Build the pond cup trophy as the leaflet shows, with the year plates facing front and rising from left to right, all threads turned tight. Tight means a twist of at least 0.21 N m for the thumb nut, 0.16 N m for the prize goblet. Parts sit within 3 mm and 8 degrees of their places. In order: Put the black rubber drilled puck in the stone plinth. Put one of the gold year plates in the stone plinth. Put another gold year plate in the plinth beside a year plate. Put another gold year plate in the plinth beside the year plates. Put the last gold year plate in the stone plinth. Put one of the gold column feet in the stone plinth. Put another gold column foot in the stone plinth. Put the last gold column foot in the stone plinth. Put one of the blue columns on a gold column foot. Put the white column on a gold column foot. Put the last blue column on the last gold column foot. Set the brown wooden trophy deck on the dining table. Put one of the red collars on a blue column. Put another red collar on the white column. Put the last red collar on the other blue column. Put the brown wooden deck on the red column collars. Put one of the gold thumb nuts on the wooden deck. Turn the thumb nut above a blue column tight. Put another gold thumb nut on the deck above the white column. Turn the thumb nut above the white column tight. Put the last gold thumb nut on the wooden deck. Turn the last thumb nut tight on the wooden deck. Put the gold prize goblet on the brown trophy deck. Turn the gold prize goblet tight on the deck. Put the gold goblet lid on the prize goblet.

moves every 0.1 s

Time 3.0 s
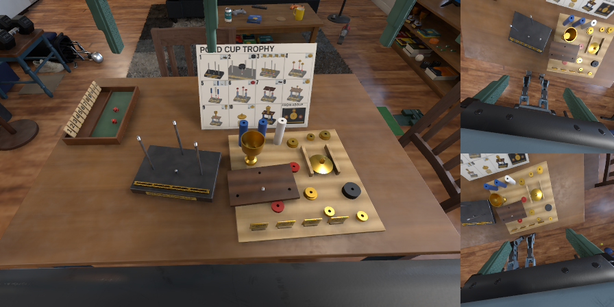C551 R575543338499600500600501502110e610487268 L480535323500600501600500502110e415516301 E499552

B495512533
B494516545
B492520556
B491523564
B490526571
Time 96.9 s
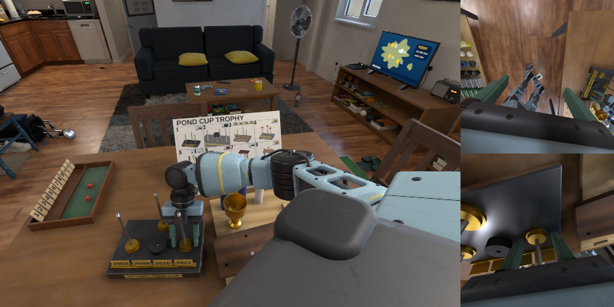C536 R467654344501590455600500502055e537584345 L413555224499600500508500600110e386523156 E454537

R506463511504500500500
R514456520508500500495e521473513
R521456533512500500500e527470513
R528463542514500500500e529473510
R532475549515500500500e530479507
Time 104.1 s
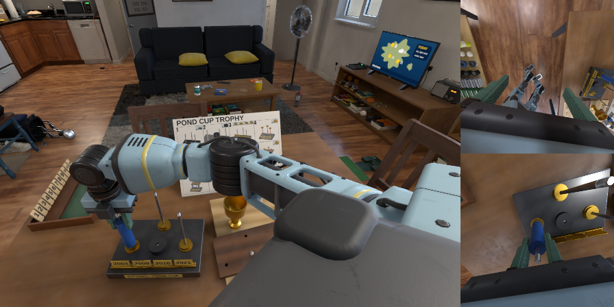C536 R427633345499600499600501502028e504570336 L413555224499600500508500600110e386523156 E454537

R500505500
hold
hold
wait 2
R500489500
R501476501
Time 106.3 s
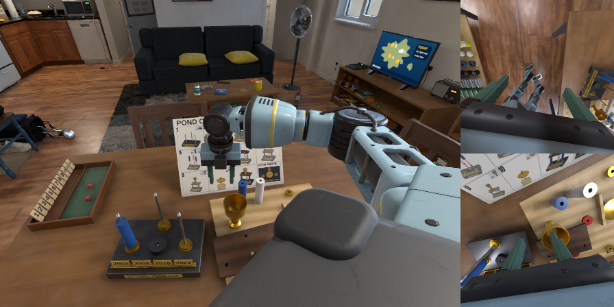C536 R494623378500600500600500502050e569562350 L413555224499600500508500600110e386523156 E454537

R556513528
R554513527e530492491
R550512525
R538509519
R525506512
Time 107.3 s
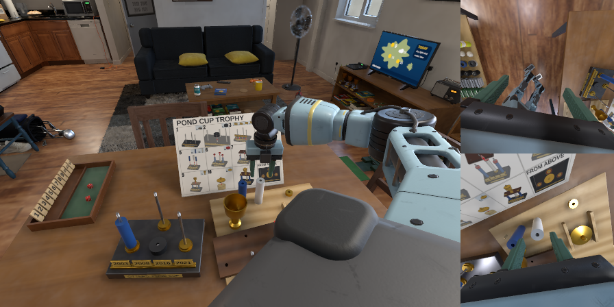C536 R527631395500600500600500502050e585559345 L413555224499600500508500600110e386523156 E454537

R500516500
R500522499
R500523499
R500520500
R500517500
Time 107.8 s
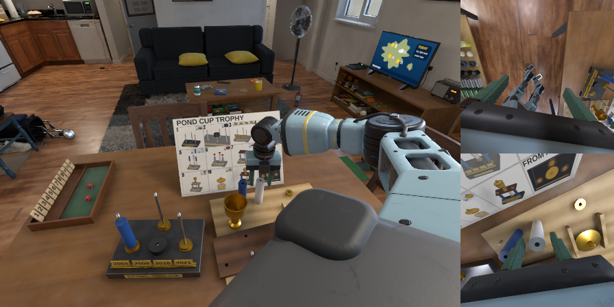C536 R527641394500600500600500502050e583562345 L413555224499600500508500600110e386523156 E454537

R500510501
hold
R500500500
R500500499500500500460
R500500500500500500460
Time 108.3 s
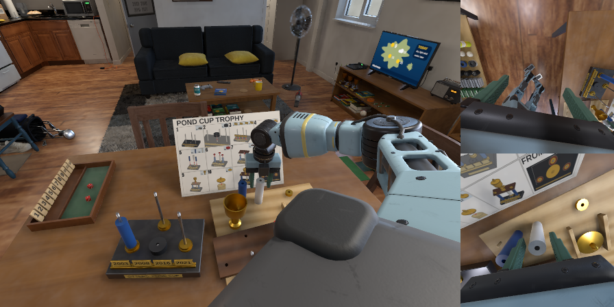C536 R527644394500600500600500502048e582563346 L413555224499600500508500600110e386523156 E454537

R500500500500500500460
R500500500500500500466
hold
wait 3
R500489500
R500476500
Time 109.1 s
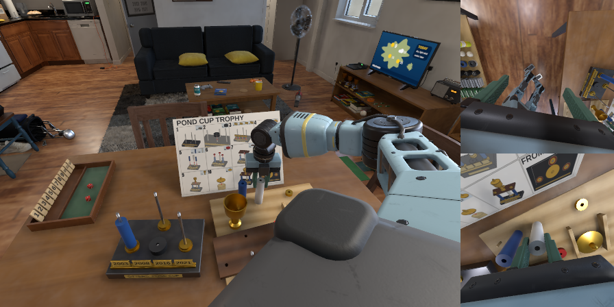C536 R528642394500600500600500502028e583563345 L413555224499600500508500600110e386523156 E454537

R499459501
R498446500
R493439497
R485440493e497484503
R470448489
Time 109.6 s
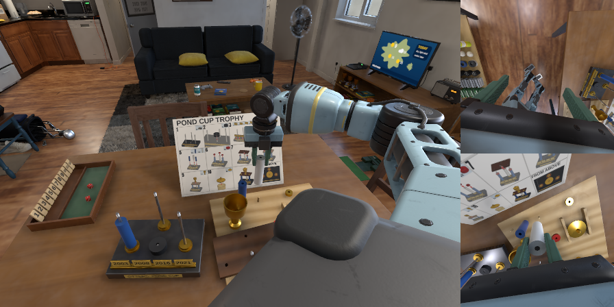C536 R525617394500600500600500502028e585555345 L413555224499600500508500600110e386523156 E454537

R457457484
R449469480
R444474479
R443478478
R442478478e454494509
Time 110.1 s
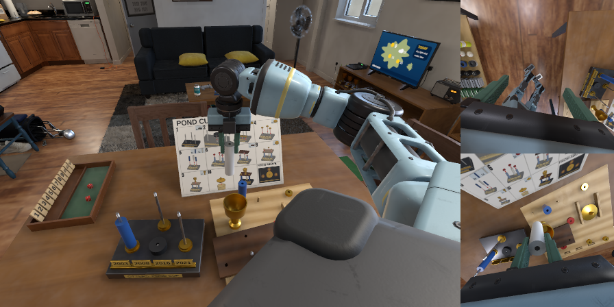C536 R497597383500600500600500502028e567554352 L413556224499600500508500600110e386523156 E454537

R441483478e451493507
R440488477e448495504
R440497476e447499500
R440501477
R443508478
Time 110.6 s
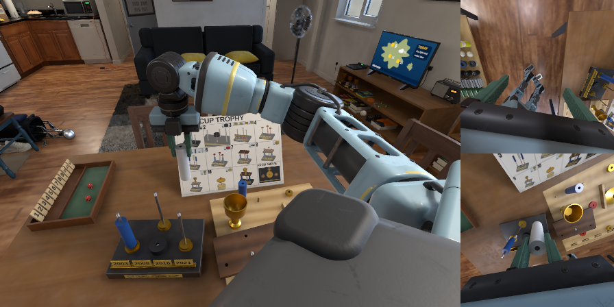C536 R468591372500600500600500502028e539552353 L413555224499600500508500600110e386523156 E454537

R448511480
R460510485
R474507490
R488503495
hold
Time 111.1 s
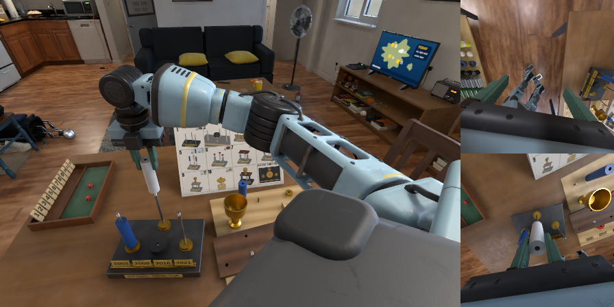C536 R447596363500600500600500501028e522553348 L413555224499600500508500600110e386523156 E454537

R500500500
hold
R500501500
R500503499
R501505499
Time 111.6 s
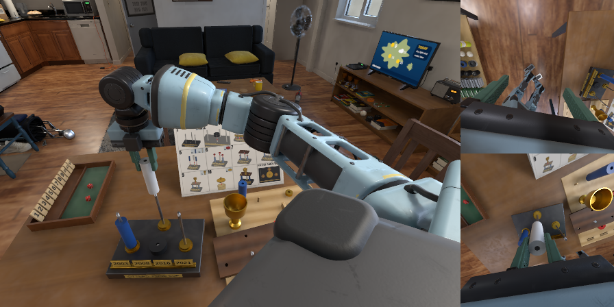C536 R447597363500600500600500502028e522554348 L413555224499600500508500600110e386523156 E454537

R501507500
R500508500
R500506500
hold
hold
hold
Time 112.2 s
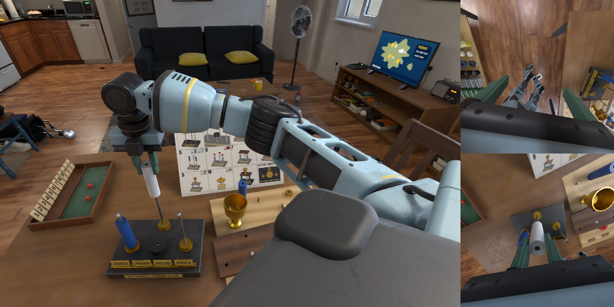C536 R447599363500600500600500502028e522555348 L413555224499600500508500600110e386523156 E454537

R500514500
R500528500e501510499
R500536500e501513499
R500545500
R500538500
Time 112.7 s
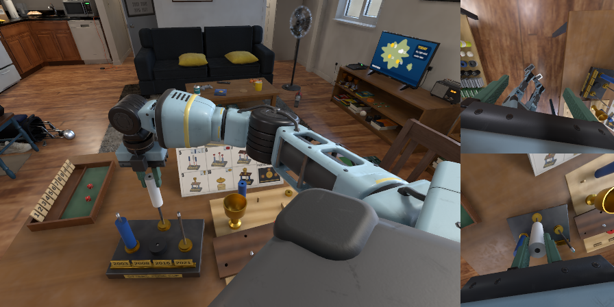C536 R447613363500600500600500501027e523561348 L413556224499600500508500600110e386523156 E454537

R500532499
R500533499
R500533500
R500528499
R500521499
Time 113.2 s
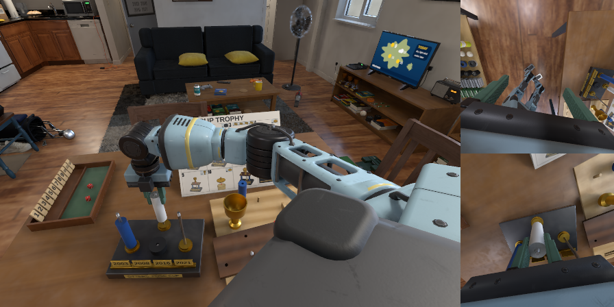C536 R447630363500600500600500501027e522569346 L413555224499600500508500600110e386523156 E454537

R500513499
R500509500500500500516
hold
hold
R500500500
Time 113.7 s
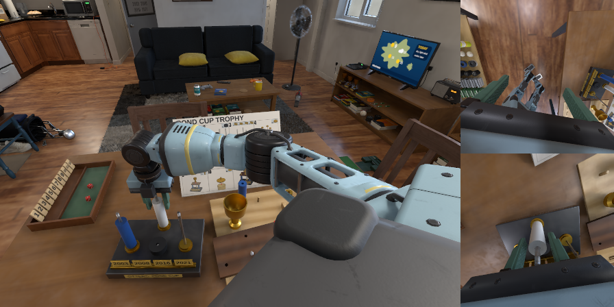C536 R447635363500600500600500502043e521571345 L413555224499600500508500600110e386523156 E454537

hold
hold
hold
R500489500
R500475500e502486505
R502458501e505478507
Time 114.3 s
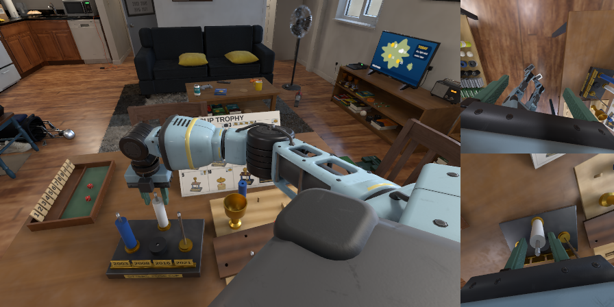C536 R447627363500600500600500502043e522568346 L413555224499600500508500600110e386523156 E454537

R508450503e509476508
R524457511e524481511
R543474518499500500507e540489513
R554496523e550498511
R557511525e551503507
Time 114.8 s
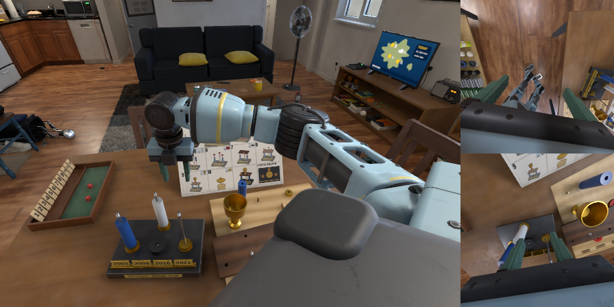C536 R465614371499600500600501502050e538561352 L413556225499600500508500600110e386523156 E454537

R558522524e550506503
R557522524e548504500
R557521524e546502497
R557521524e543501495
R555520523
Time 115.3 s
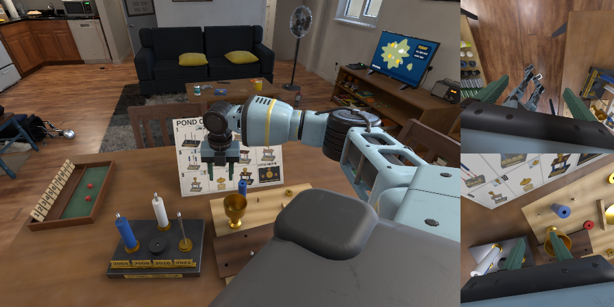C536 R494624383499600499600501502050e564562351 L413555224499600500508500600110e386523156 E454537

R551519521
R538514517
R525509511
R512504505
hold
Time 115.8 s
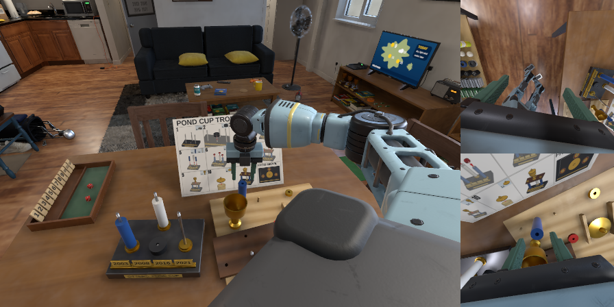C536 R512630391499600499600501502050e575562348 L413555224499600500508500600110e386523156 E454537

R500500500
hold
R500501500
R499508500
R499516500
R499521500
R500522500
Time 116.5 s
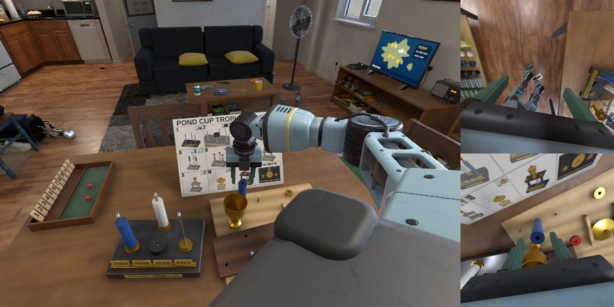C536 R511636391500600499600500501050e574565348 L413555224499600500508500600110e386523156 E454537

R500521500
R500517500
R500510500
hold
hold
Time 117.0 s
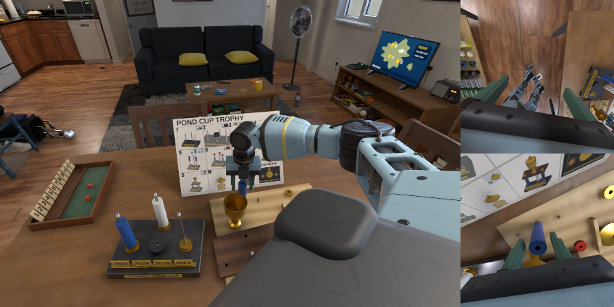C536 R511643391500600499600500502050e573567348 L413555224499600500508500600110e386523156 E454537

R500500500500500500460
R500500500500500500460
R500500500500500500460
R500500500500500500468
hold
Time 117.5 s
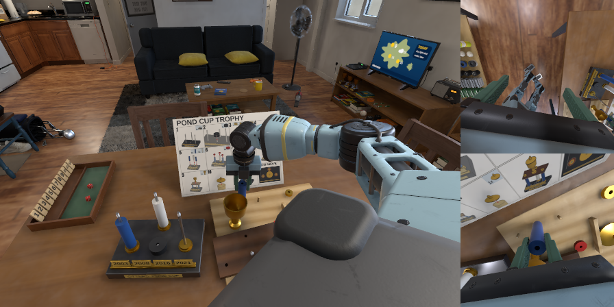C536 R511643391499600499600501502028e573567348 L413555224499600500508500600110e386523156 E454537

hold
R501489500
R500475500
R498458499e506482502
R495446496
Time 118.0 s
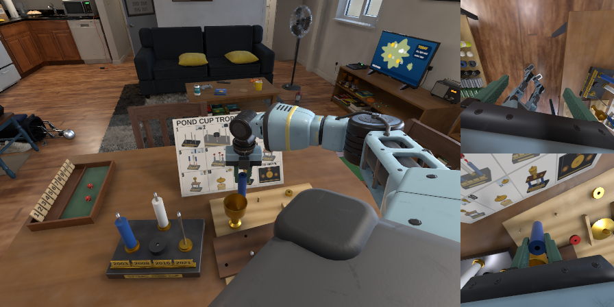C536 R511630390499600500600501502028e574563348 L413555224499600500508500600110e386523156 E454537

R488441488
R480445479
R471452470
R464460464
R460465461e474492507
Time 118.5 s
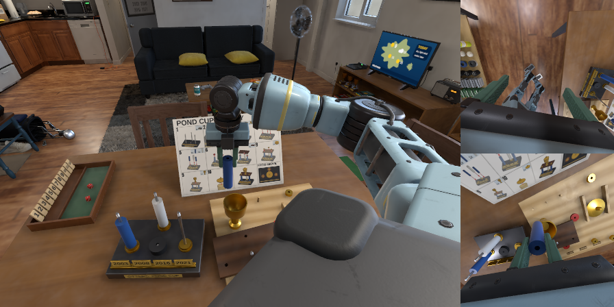C536 R497604376500600500600500502028e571557350 L413555224499600500508500600110e386523156 E454537

R459467459e469491507
R458471457e464493507
R457479456e461496505
R457490457e459499503
R459499460
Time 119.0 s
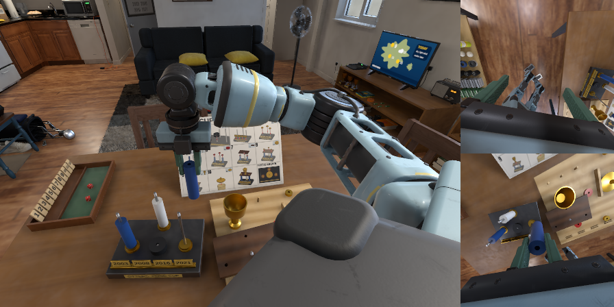C536 R474593353500600499600500502028e552554353 L413555224499600500508500600110e386523156 E454537

R470508469
R481508480
R491506491
hold
R500500500
hold
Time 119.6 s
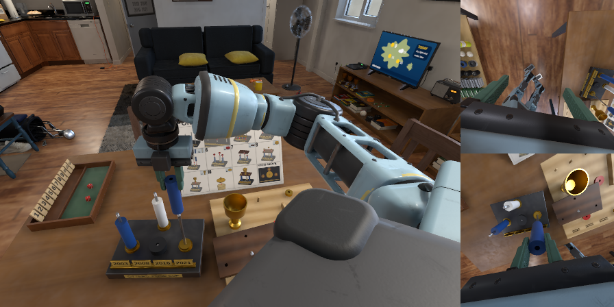C536 R467596346500600499600500502028e543556353 L413555224499600500508500600110e386523156 E454537

hold
R500502500
R501505500
R501508500
R500508500
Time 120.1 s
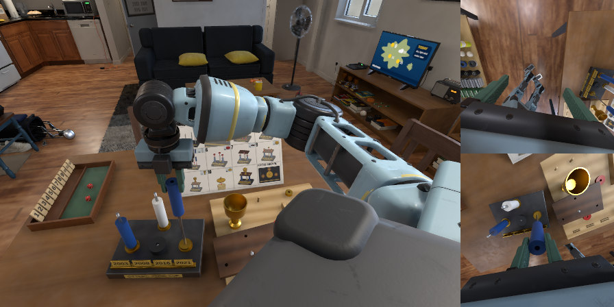C536 R467598345500600499600500502028e543557353 L413555224499600500508500600110e386523156 E454537

R500505500
hold
R500500500
hold
R500502500
R500514500
R500527500
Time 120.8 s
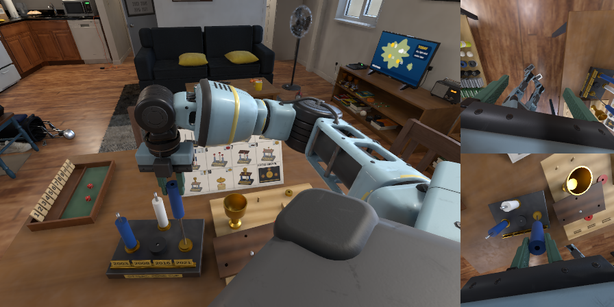C536 R467601345500600499600500502028e543558353 L413555224499600500508500600110e386523156 E454537

R500534500
R500534500
R500534500e501511498
R500534500e501510498
R500534500
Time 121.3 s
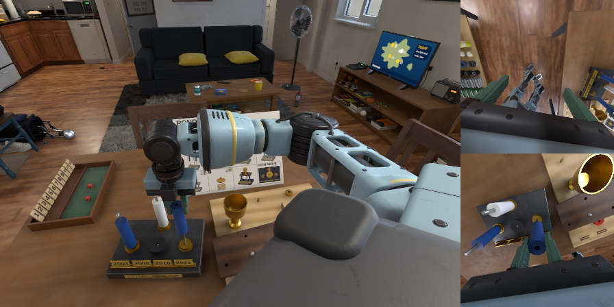C536 R467620345500600499600500502028e544565352 L413555224499600500508500600110e386523156 E454537

R500533499
R500527500
R500519500
R500513500
R500509500500500499515
